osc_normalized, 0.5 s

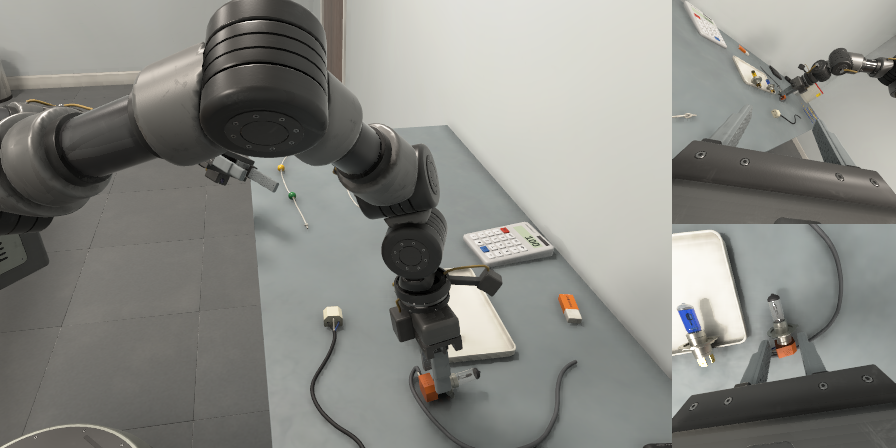R 351 -701 44, 2 -23 -97, -67 -72 16, 38. L 498 -248 135, -14 -99 -7, -80 7 59, 85. Camera -148 -883 616, 69 48 -54, 58 -82 1

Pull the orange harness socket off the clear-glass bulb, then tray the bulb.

[0.017, -0.038, -0.102, 0.000, 0.000, 0.000, 0.31, 0.000, 0.000, 0.000, 0.000, 0.000, 0.000, -0.55]
